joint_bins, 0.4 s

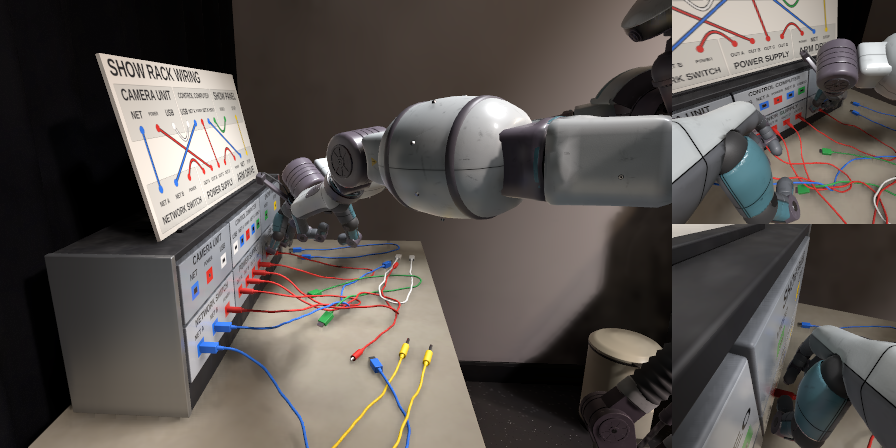R joints 105 23 -82 68 42 -97 145, 962 -175 885, 40 10 -91, -5 -99 -13, 8, tips 24 38 133, 27 78 135, 9 54 92. L joints 120 53 -95 101 95 -40 34, 783 117 1007, -16 -44 -88, -94 35 -1, 21, tips 24 -30 133, 25 -87 135, 9 -55 93. Torso joints 422. Base. Camera 698 960 1275, 8 -96 -26, -100 -8 -1

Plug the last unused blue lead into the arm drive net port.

128 157 124 173 120 120 133 30 128 125 128 127 131 128 128 128 128 127 128 128 127 128 128 128 46 128 128 128 128 128 128 128 128 128 129 128 128 128
